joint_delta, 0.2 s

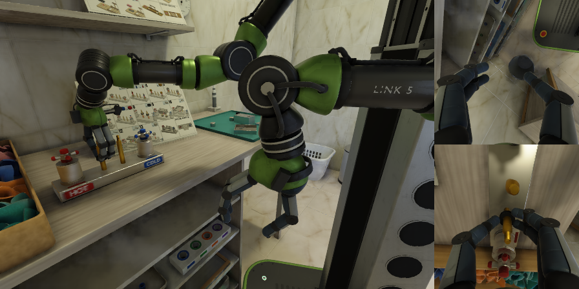R joints -32 33 61 -32 -70 -124, 641 65 81, -1 0 -100, -94 34 1, 20, tips 0 -20 145, 12 16 146, -12 17 146. L joints 0 -44 136 0 -110 0, 209 222 52, 38 -1 -93, -93 0 -38, 60, tips 0 39 145, 12 -38 146, -12 -38 146. Torso joints 688. Base. Camera 193 521 314, 21 -91 -36, -98 -22 -2

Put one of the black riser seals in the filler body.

R500499489497510507485t500506498i500495499m500495499 L498500500500500502501t500500500i500499500m500499500 B500500500
